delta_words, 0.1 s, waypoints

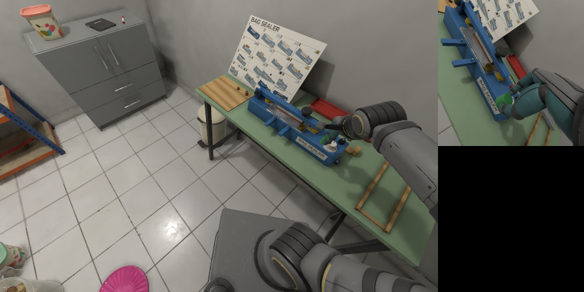R 343 430 330, 0 100 0, 46 0 89, 8, tips 13 25 104, 13 53 105, 6 38 53. Base. Head 10 55. Camera 1377, 0 82 57, 100 0 0

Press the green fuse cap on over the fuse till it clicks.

R right 0 close 8t501510497i502489497m500500500 B504508383 E496500
